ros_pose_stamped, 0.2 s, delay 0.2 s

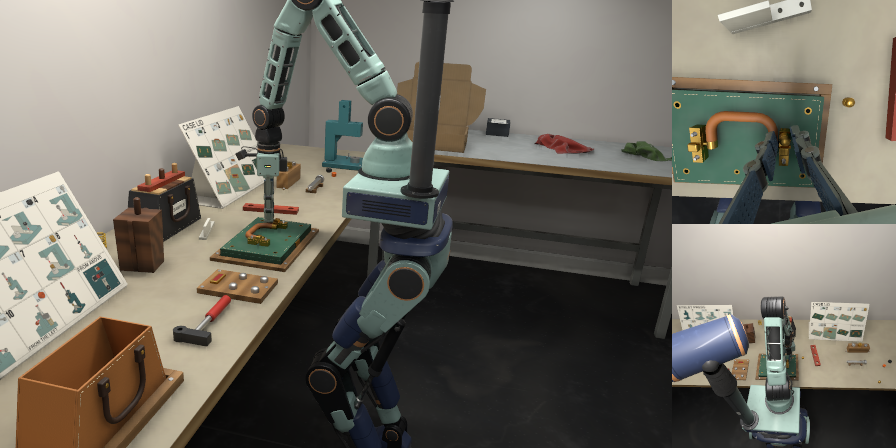R 372 -17 71, 0 0 -100, 35 -94 0, 24. Base. Camera -275 1439 638, 27 -90 -35, -95 -30 4
pose: {position: {x: 0.3717, y: -0.0171, z: 0.0711}, orientation: {x: -0.984, y: -0.177, z: 0.002, w: 0.000}}
gripper: {position: 0.0237}
base: {forward: 0.0000, left: 0.0000, turn_left: 0.000}

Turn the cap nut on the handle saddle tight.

pose: {position: {x: 0.3715, y: -0.0172, z: 0.0705}, orientation: {x: -0.984, y: -0.176, z: 0.001, w: 0.001}}
gripper: {position: 0.0000}
base: {forward: 0.0000, left: -0.0002, turn_left: 0.000}
